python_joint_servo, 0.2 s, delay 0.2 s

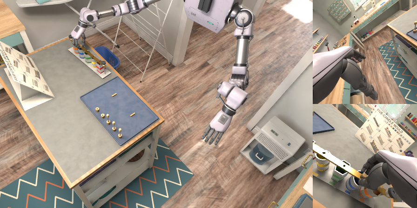R joints 23 48 56 60 -56 -26, 512 -666 120, 1 3 -100, 100 -6 1, 20, tips 15 29 125, 22 64 126, 5 65 125, -12 42 58, -28 39 52. L joints 32 28 98 28 -92 4, 592 425 292, 0 0 -100, -100 0 0, 96, tips 15 12 123, 26 -105 124, 5 -106 125, -16 -106 122, -40 -102 103. Torso joints 784. Base. Camera 1248 486 1292, -49 -30 -82, -62 78 9
right.servo_j([0.405, 0.843, 0.983, 1.054, -0.971, -0.456])
right.gripper.move(0.020)
right.move_thumb(0.015, 0.029, 0.125)
right.move_index(0.022, 0.064, 0.126)
right.move_middle(0.005, 0.065, 0.125)
right.move_ring(-0.012, 0.042, 0.058)
right.move_little(-0.028, 0.039, 0.052)
left.servo_j([0.555, 0.483, 1.704, 0.481, -1.598, 0.062])
left.gripper.move(0.096)
left.move_thumb(0.015, 0.012, 0.123)
left.move_index(0.026, -0.105, 0.124)
left.move_middle(0.005, -0.106, 0.125)
left.move_ring(-0.016, -0.106, 0.122)
left.move_little(-0.040, -0.102, 0.103)
torso.move(0.784)
base.move(0.000, 0.000, 0.000)

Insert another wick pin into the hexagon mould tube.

right.servo_j([0.368, 0.878, 1.091, 1.049, -1.007, -0.365])
right.gripper.move(0.026)
right.move_thumb(0.015, 0.026, 0.124)
right.move_index(0.022, 0.067, 0.125)
right.move_middle(0.005, 0.067, 0.125)
right.move_ring(-0.012, 0.040, 0.065)
right.move_little(-0.027, 0.038, 0.059)
